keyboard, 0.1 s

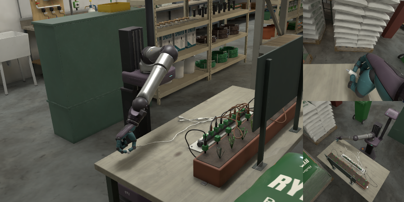R -152 772 1262, 17 91 -38, -92 0 -39, 1, tips 19 35 106, 19 57 107, 7 45 62, -10 43 55, -22 42 51. Base. Camera 845, -2 38 93, 100 6 0

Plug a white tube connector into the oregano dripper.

> x1 thumb 1 2 -1 index 1 -2 -1
